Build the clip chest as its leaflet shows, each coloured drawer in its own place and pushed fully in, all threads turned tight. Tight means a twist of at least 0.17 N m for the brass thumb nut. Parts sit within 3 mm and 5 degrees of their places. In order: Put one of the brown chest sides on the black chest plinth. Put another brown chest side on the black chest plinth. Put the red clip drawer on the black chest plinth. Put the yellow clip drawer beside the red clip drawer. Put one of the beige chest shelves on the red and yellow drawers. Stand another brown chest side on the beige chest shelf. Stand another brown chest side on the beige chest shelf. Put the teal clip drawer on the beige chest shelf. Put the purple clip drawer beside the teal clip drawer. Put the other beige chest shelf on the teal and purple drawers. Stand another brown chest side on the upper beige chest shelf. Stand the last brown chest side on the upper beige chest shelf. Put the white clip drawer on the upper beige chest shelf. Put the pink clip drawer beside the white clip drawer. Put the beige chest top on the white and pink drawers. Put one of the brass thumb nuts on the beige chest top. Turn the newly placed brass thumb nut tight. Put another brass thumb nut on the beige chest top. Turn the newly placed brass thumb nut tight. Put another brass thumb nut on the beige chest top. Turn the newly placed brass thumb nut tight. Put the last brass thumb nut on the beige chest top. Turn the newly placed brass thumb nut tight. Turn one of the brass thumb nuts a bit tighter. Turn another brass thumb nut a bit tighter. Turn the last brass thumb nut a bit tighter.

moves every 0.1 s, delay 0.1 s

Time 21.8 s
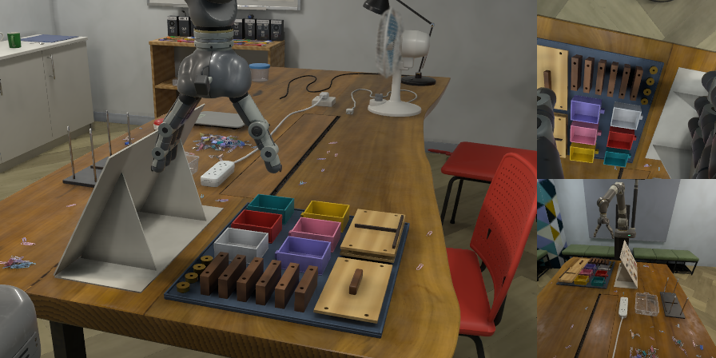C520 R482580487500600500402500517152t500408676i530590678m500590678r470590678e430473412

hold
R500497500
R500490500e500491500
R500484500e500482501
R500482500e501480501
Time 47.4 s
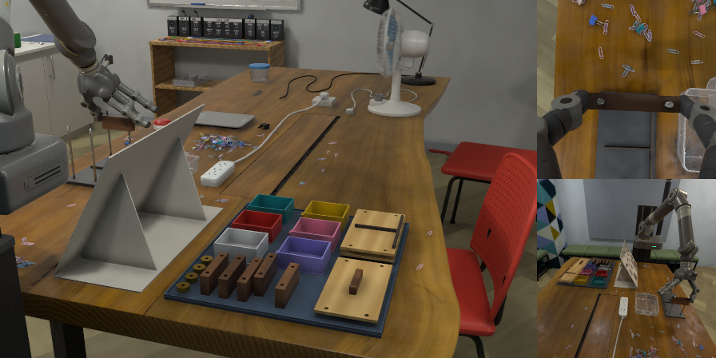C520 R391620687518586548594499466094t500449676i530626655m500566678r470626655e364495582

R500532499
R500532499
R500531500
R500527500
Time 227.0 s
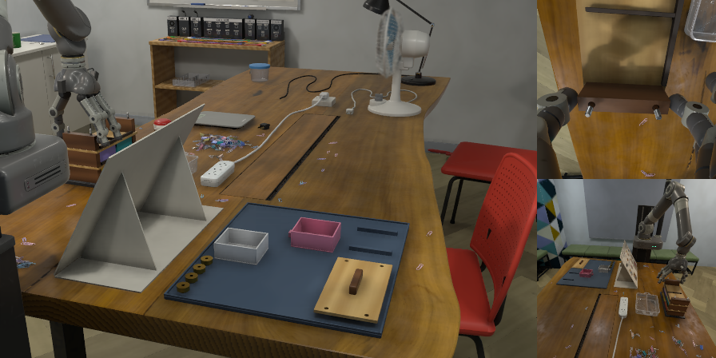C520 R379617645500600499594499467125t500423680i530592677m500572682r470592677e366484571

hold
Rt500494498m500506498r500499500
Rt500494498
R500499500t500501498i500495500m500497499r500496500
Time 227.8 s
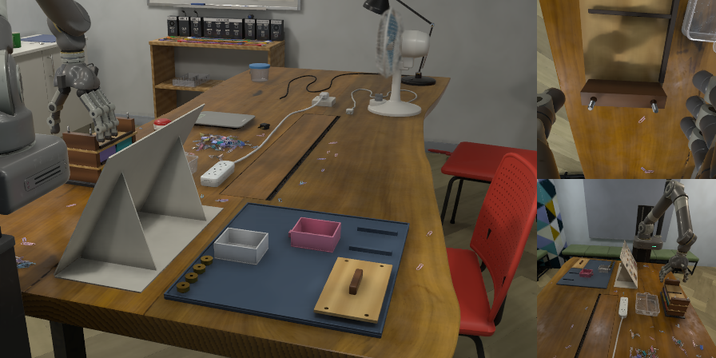C520 R379609645500600499594499467134t500420676i530577678m500578678r470577678e366481568

R518460487t500507500i500489500m500488500r500489500
R530466478499500499500t500506500i500489500m500489500r500489500
R537473473t500507500i500489500m500488500r500489500
R539476471t500507500i500489500m500488500r500489500
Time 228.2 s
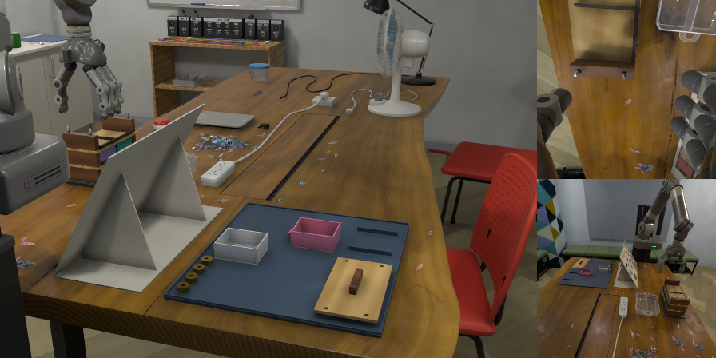C520 R390594636501600499594499467113t500427677i530564678m500564678r470564678e372472555

R540478470t500508499i500489500m500488500r500489500
R541478470t500509499i500489500m500488500r500489500
R540478470t500509499i500488500m500488500r500488500
R539479469499499499500t500510500i500488500m500488500r500488500
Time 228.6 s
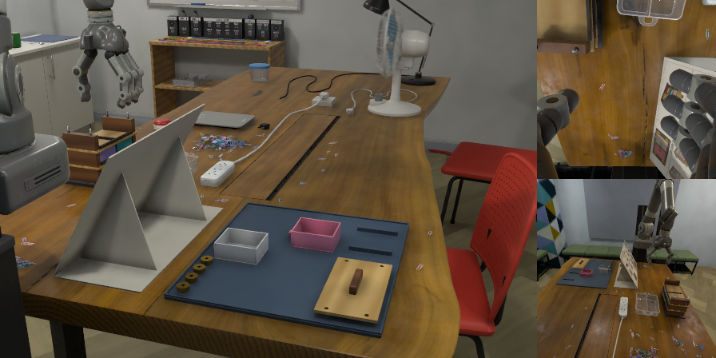C520 R408584623501600499594499467090t500436676i530551678m500550678r470551678e379465543

R539479468t500510500i500488500m500488500r500488500
R539479468t500511500i500488500m500488500r500488500
R540481468t500511500i500488500m500488500r500488500
R540484467499500499500t500512500i500487500m500488500r500488500
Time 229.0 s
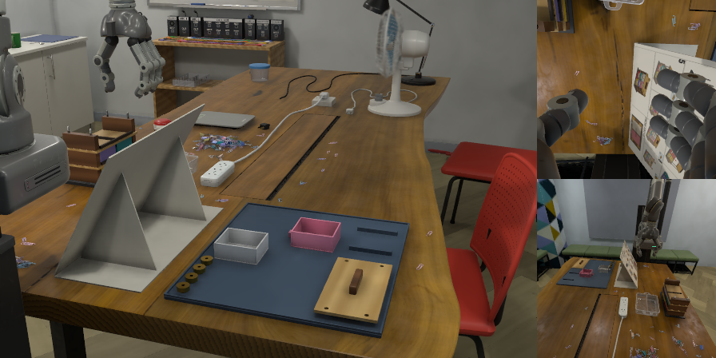C520 R425575609502600499595498468065t500447676i530537678m500536678r470537678e384462531

R540489465t500512500i500487500m500488500r500487500
R541492465t500512500i500487500m500488500r500487500
R541495465499500499500t500512500i500494500m500495500r500493500
R540498464t500512500i500494500m500494500r500494500
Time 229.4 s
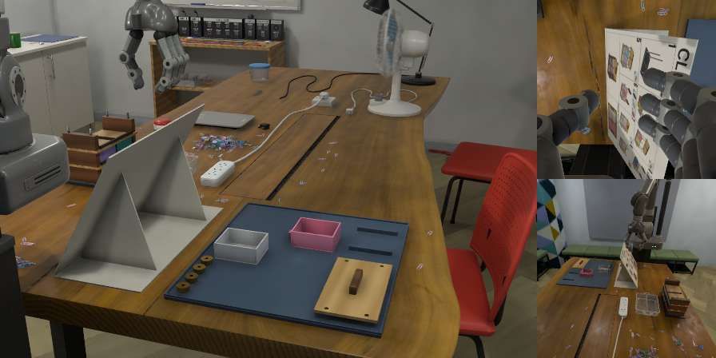C520 R441571595502600499595497468042t500459676i530524679m500524678r470525679e387460524

R539499463t500512500r500496500
R540499463t500512500
R540499463500499499500t500505500
R539500462t500504499i500496499m500497499r500497499
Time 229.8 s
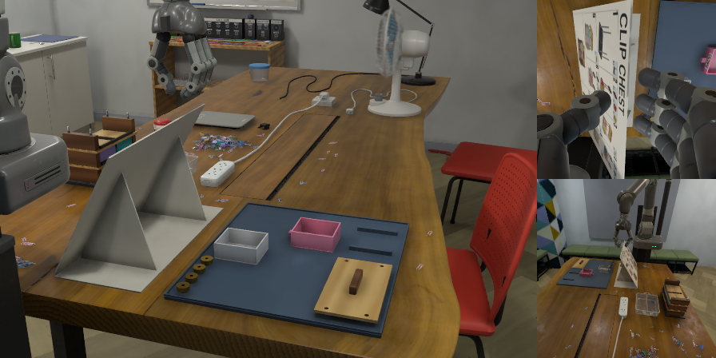C520 R461571577503600499595497468024t500473676i530520678m500520678r470520678e390460520

R538501462t500503500i500499500m500500499r500500499
R538502462499500499500t500504499i500498499m500498499r500498499
R537509463t500509498i500496499m500496499r500496499
R535517465t500502500i500501500m500501501r500501501
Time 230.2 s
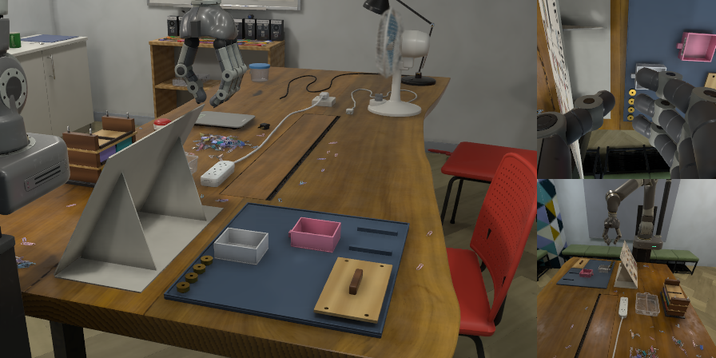C520 R478572560503600499595497469018t500476675i530518678m500518677r470518677e394461525

R530528469500500499500t500503499i500499500m500499500r500499500e517508527
R526536472t500499501i500503501m500503501r500503501
R523541474
R522543475500500498500
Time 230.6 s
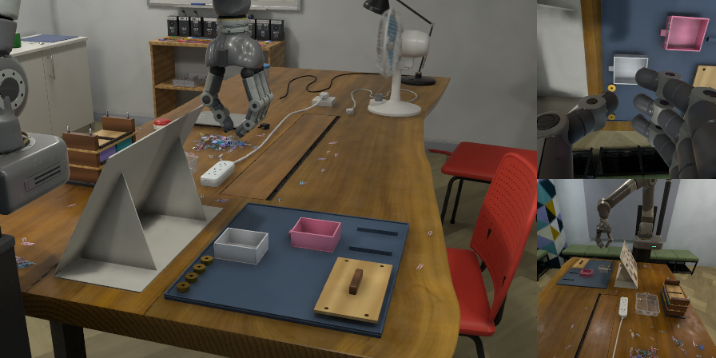C520 R490587547503600499595497469017t500478675i530519678m500518678r470519678e405466537

R522544476i500501500
R520544478
R516547482
R511549487
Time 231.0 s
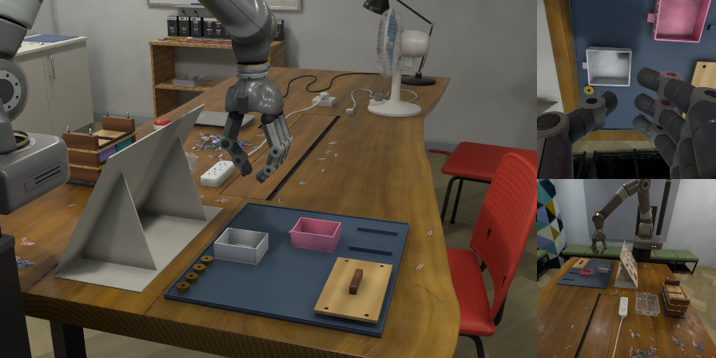C520 R499607537504600498595496469018t500478676i530520678m500519678r470519678e421475545

R505549494
R501546500
R499534502
R499521502
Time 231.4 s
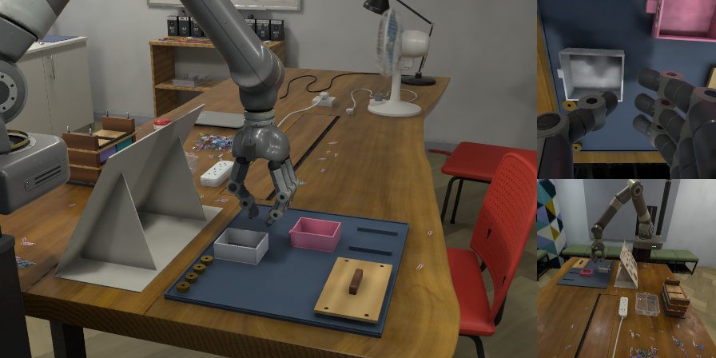C520 R501627535504600498595496469018t500478676i530520678m500519678r470519678e433484548

R499509501
R499502501
hold
hold
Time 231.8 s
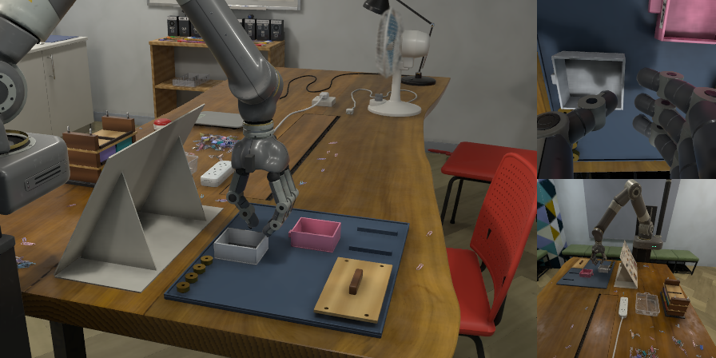C520 R500629535505600499595495469018t500478676i530520678m500519678r470519678e434485548

hold
hold
hold
R499500501
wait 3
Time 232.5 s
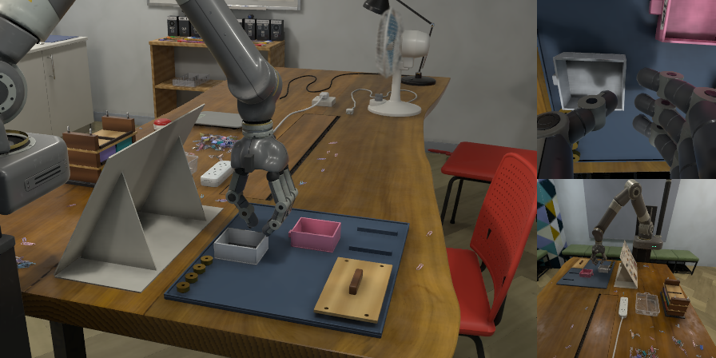C520 R500629535505600499595495469018t500478676i530520678m500519678r470519678e434485548

R500506500
R500514500
R500520499
R500521499
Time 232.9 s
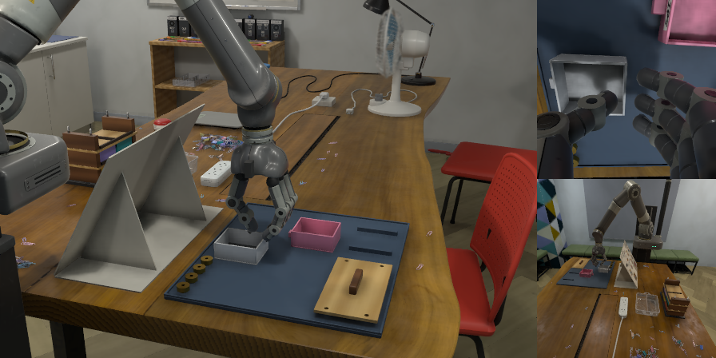C520 R500634535505600498595495469018t500478676i530520678m500519678r470519678e437488549

R499518500
R500513500
R500506500
hold
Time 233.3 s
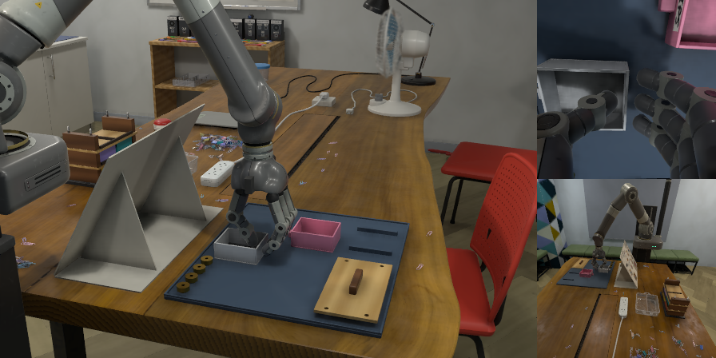C520 R500640535505600498595495469018t500478676i530520678m500519678r470519678e441491549

hold
R500500500
Rt500504500i500495500m500496500r500495500
Rm500495500
Rt500504500i500495500m500495500r500494500
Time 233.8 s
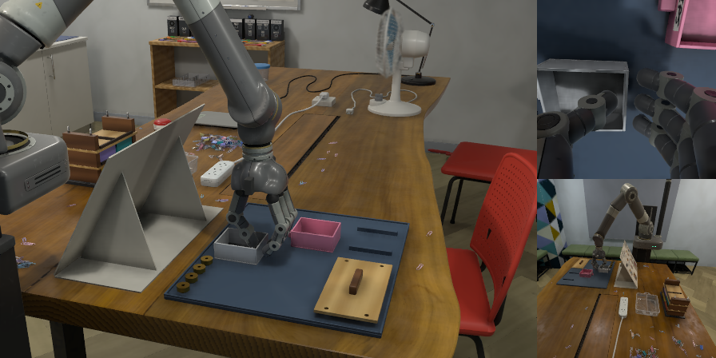C520 R500640535505600499595495469015t500479676i530518678m500518678r470518678e441491549

Rt500504500i500494500m500495500r500494500
Rt500504500i500495500m500495500r500494500
Rt500504500i500495500m500495500r500494500
Rt500504501i500494500m500495500r500495500
